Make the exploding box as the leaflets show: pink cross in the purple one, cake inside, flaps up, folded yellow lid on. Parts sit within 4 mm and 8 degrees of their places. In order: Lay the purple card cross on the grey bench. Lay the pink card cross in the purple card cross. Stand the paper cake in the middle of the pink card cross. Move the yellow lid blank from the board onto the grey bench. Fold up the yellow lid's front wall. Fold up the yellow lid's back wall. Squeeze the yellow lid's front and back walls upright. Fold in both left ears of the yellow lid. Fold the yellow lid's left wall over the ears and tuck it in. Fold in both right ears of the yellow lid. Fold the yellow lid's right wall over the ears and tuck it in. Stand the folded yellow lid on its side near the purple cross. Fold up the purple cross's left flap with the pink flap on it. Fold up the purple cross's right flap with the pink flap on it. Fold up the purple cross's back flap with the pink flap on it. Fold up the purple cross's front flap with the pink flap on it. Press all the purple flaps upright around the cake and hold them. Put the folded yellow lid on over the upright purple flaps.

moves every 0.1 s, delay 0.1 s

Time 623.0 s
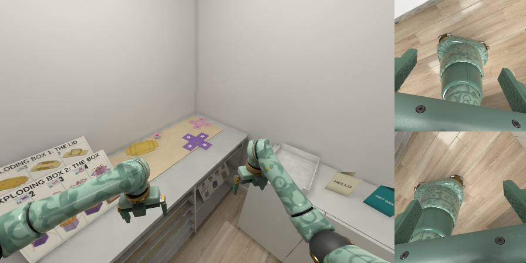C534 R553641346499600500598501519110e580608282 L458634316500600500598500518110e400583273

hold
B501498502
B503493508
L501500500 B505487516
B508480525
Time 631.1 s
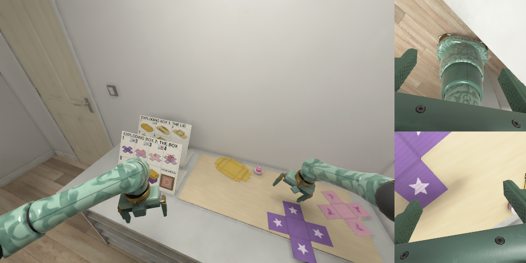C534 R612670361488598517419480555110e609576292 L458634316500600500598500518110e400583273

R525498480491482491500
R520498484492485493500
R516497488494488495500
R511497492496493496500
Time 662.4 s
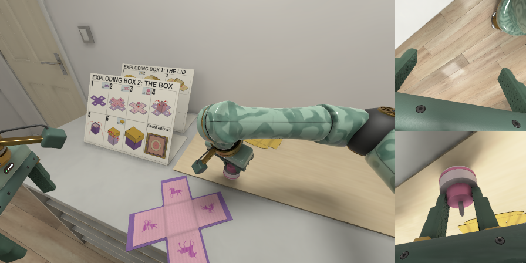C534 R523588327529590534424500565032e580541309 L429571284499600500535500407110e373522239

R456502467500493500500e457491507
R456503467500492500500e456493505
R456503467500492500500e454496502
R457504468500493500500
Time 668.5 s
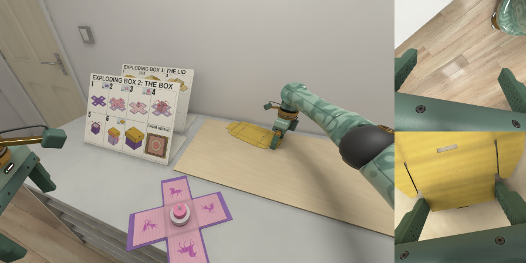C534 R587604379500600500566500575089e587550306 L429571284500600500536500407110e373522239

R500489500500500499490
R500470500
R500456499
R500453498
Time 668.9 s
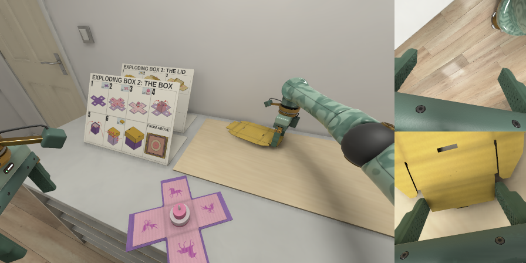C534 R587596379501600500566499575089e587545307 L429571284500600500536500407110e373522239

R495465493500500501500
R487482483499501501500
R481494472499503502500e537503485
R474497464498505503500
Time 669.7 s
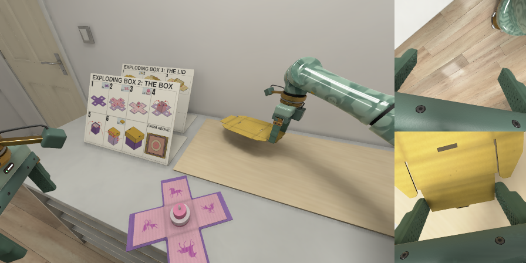C534 R572582359497600499572503569089e607543296 L429571284500600500536500407110e373522239

R469498458497507504500
R469498458497506504500
R468498458496506504500
R468498459496507504500
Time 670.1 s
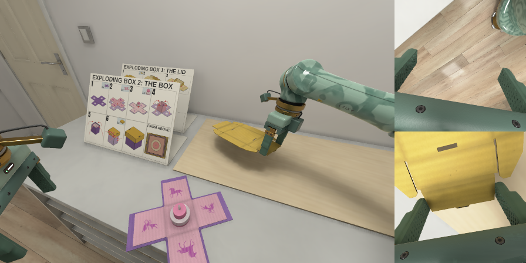C534 R559581341492600497579509561089e613541292 L429571284500600500536500407110e373522239

R468497459496507504500
R468497459497506504500
R468497459497506504500
R468497459496506504500
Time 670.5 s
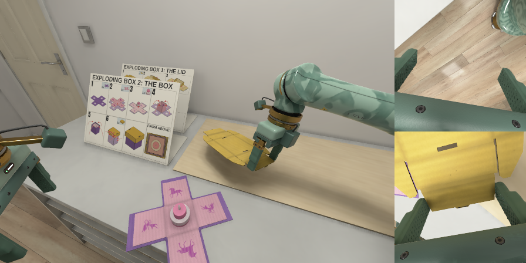C534 R543580321485599494584516551089e614539291 L429571284500600500536500407110e373522239

R471498463496506503500
R477499470497505502500
R485499480498503502500
R493499491
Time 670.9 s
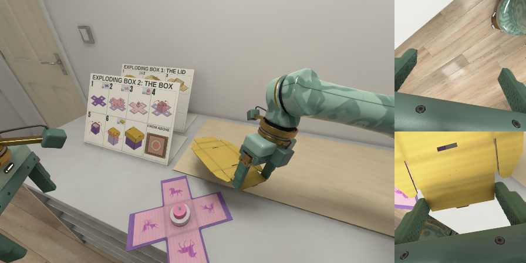C534 R532579307482598491588520543089e611537293 L429571284500600500536500407110e373522239

hold
hold
hold
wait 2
L500501500
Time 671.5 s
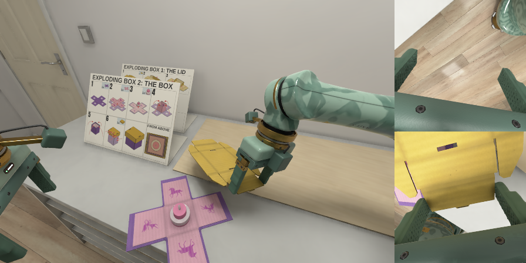C534 R531579306481598490588521543089e611537293 L429571284500600500536500407110e373522239

R500501500e500497498 Le500498499
Re500495497 Le500494498
Re500494496 Le501493498
Re500494495 Le501493498
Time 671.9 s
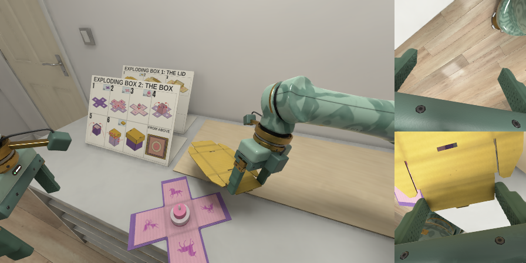C534 R531584308481598490588521543089e611539294 L429575286500600500536500407110e372524241

Re500492494 Le501491497
Re499491494 Le501490497
Re499490494 Le501490497
Re499490494 L500501499e501489497
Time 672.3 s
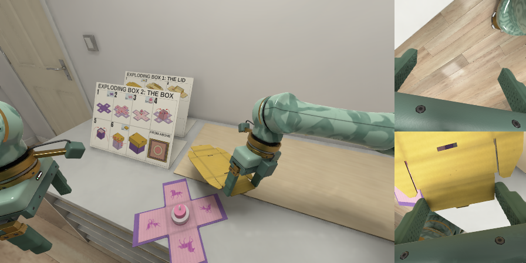C534 R530592313481598490588522543089e609545296 L428583291500600500535500406110e372529244

R501500499e499490494 Le502489497
Re499490494 Le502489497
Re499490495 L500499499e502490497
Re498491495 L500499499e502490497
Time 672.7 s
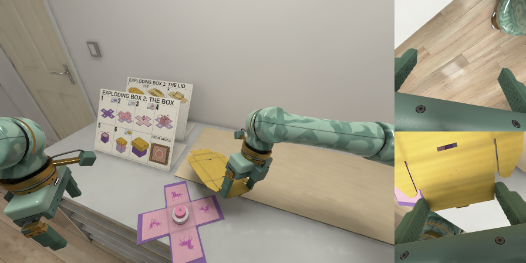C534 R529601317481598490588522543089e608549298 L427592295500600500535500406110e372533248

R500499500e499493496 Le502492498
R500498499e499493497 L500498499e501493498
Re499495498 Le501495498
R500498500
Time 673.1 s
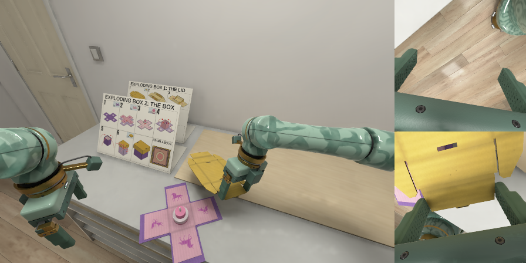C534 R528607320481598490588522543089e607551299 L426599298500600500535500407110e373535250

hold
hold
hold
hold
B500500499
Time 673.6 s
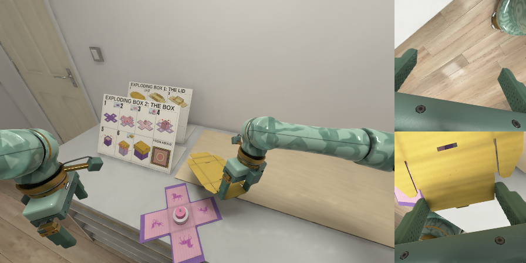C534 R529607320481598490588522543089e607551299 L426599298500600500535500407110e373535250

B499501492
B497502482
L501499499 B495504472
B494505463
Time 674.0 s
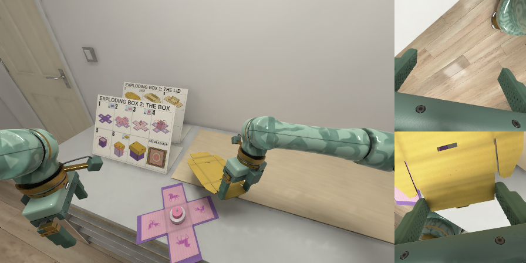C534 R529607320481598490588522543089e607551299 L426599298500600500535500407110e373535250

B493506454
B491508446
B490509438
B489510432
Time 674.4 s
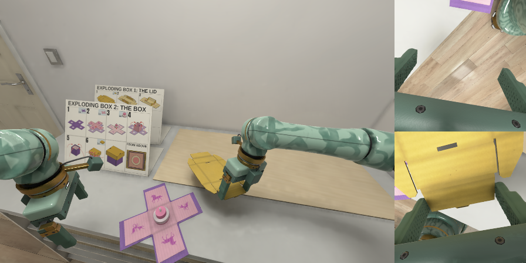C534 R529607320481598490588522543089e605551302 L427599298500600500535500407110e372535247

B489510428
B488510425
B488511423
B488511422
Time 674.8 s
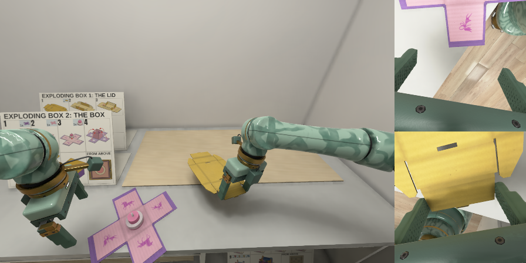C534 R528607320480598490588522543089e607551299 L426599298500600500535500407110e372535250

B488511423
B488511426
B488510429
B490509434
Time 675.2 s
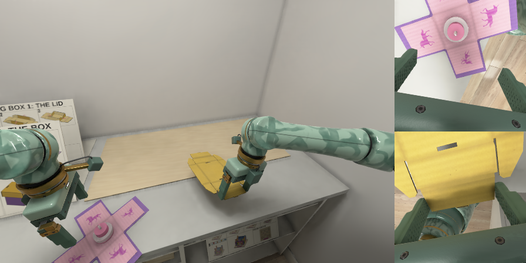C534 R529607320480598490588522543089e605551302 L427599298500600500535500407110e372535247

B491509441
B492507449
B493506457
B494505466
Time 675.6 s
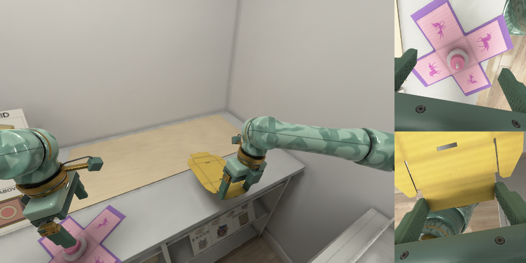C534 R528607320480598490588522543089e607551299 L426599298500600500535500407110e373535250

B496503476
B498502486
hold
hold
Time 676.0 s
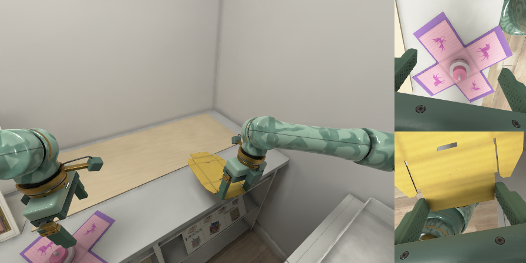C534 R528607320480598490588522543089e607551299 L426599298500600500535500407110e373535250

hold
hold
R483508492 L510499506502499496460
R466517484 L519499513504499491460
R460520481 L525502518506499488460
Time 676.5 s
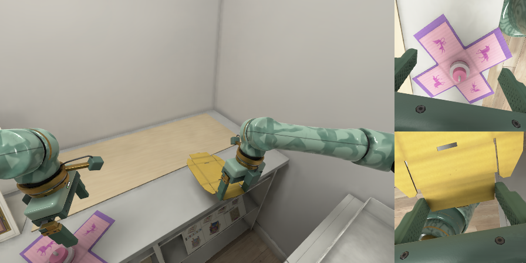C534 R525609319480598490588522543089e605552300 L428599299502600501536500407098e373536251

R460519481 L529504520507498486480
R461519481 L531508520507498485500
R461519481 L529513519508498484500
R460519481 L526519518508498484500
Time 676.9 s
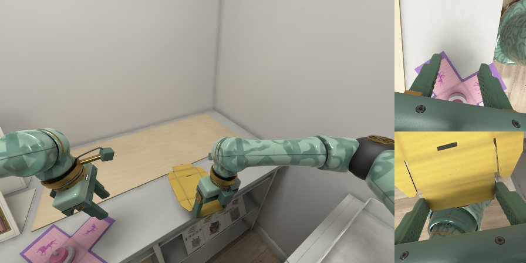C534 R506619309481598490588521543089e586559309 L442602308524596512539501408050e374543254

R463519482 L523523516507499484500
R477518489 L520528513507499484500
R493517496 L516532510508498484500
R500510499 L512535507507498484500
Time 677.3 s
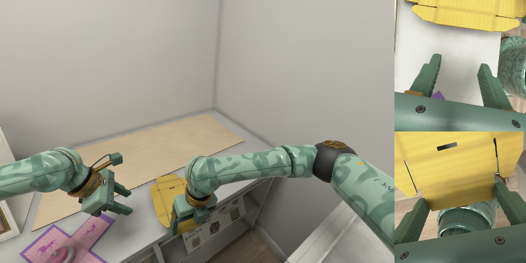C534 R493627304481598490588521543089e576565310 L452613315546586521541501409050e375556253

L509535505507498485500
L505529503506498488500
L504522502505499491500
L512514505503499494500e506511504
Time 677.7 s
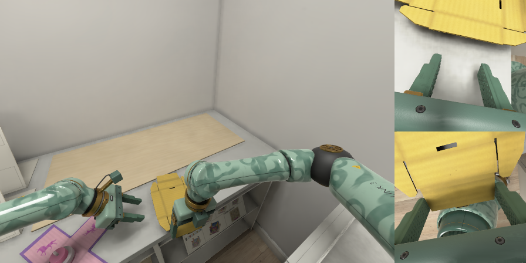C534 R493629304480598490588522543089e576566310 L455627317561573529543500410050e375567249

L520507509
L523504511500500500500
L521504510
L513502506
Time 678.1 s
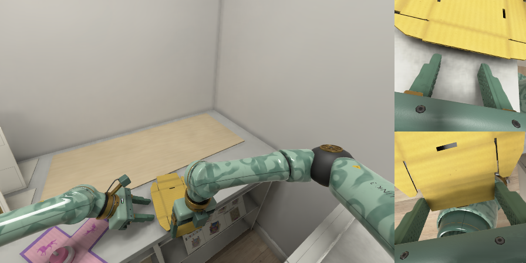C534 R493629304481598490588522543089e576566310 L464630321564571530543500410050e381570256

hold
hold
hold
R500500499500500500515
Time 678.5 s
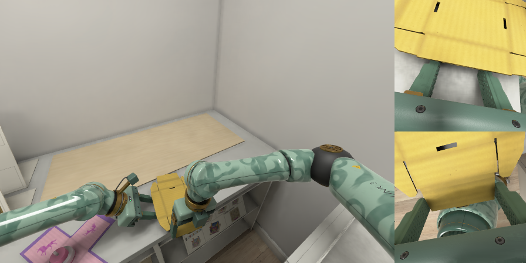C534 R493629304480598490588522543089e576566310 L466631322564571531543500410050e381570257

hold
hold
hold
R500496500
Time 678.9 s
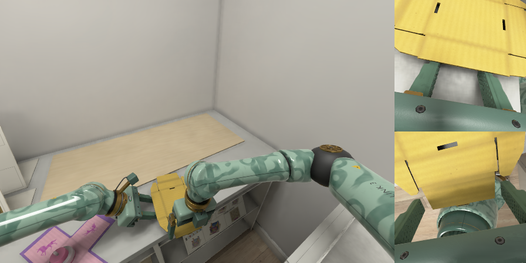C534 R493629303481598490588522543104e576566310 L466631322564571531543500410050e381570257

R500479500
R500464501501497500460
R496471507503486502460
R491485515504473505460
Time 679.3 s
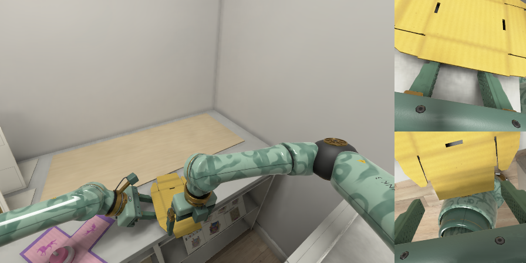C534 R493619304480598491585522548083e576559312 L466631322564571531543500410050e381570257

R488494522506462507483
R486498526508456508500e491516498
R486500527510454509500
R486503527511455510500
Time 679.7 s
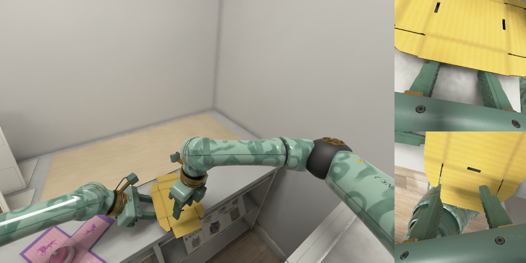C534 R488616313477596488549522584050e573563311 L466631322564571531543500410050e381570257

R486507527512455510500
R487511524512456510500
R490513518510464508500
R494513511508474506500
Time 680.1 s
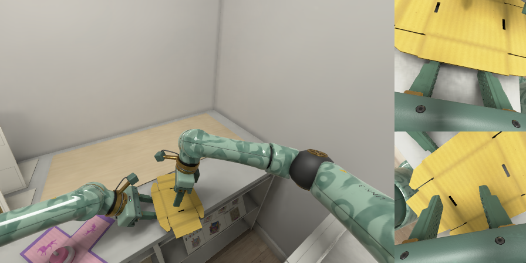C534 R482619325471595485480509598050e567571310 L466631322564571531543500410050e381570257

R498508505505486504500
hold
R500499500501500500500
hold
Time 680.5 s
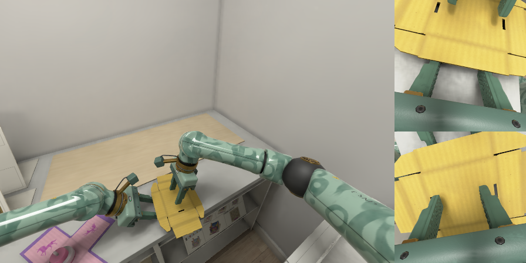C534 R480623328469594484456501590050e565574309 L466631322564571531543500410050e381570257

R500502499
R500513500
R500524500
R500524499
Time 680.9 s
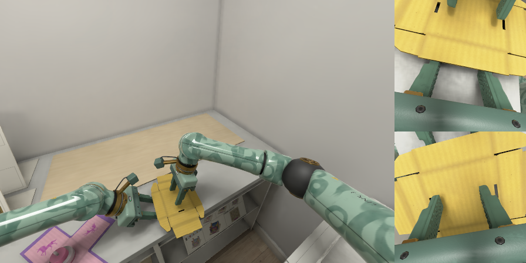C534 R480625328469594485456500590050e564576308 L466631323564571531543500410050e381571257

R501518499
R502512500
hold
hold
